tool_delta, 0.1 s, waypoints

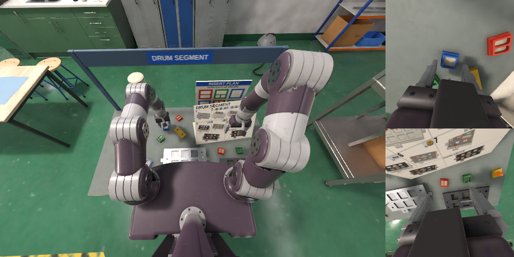R 241 653 349, 0 100 0, 100 0 2, 94. L -208 829 493, 0 100 0, 98 0 20, 60. Base. Camera 884, 0 88 48, 100 0 0

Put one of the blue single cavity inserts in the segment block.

R501501500500500500500 L500500506 B500500500
